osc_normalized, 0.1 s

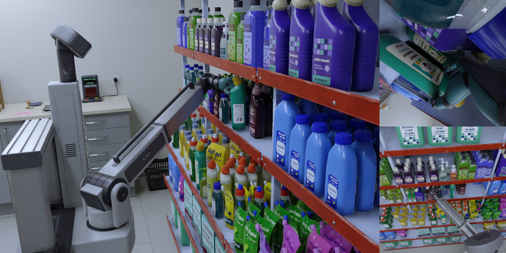R 674 272 505, -14 -99 -5, 99 -14 -1, 64, tips 16 6 123, 22 85 123, 5 85 123, -12 84 120, -28 79 107. Base. Camera 78 -1336 832, 21 94 -27, 97 -23 -4

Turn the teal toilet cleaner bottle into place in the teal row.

[0.003, -0.002, 0.052, 0.000, 0.001, 0.021, -0.06, 0.000, 0.000, 0.000, 0.000, 0.000, 0.000, 0.000, 0.000, 0.000, 0.000, 0.000, 0.000, 0.000, 0.000, 0.000, 0.000, 0.000, 0.000]
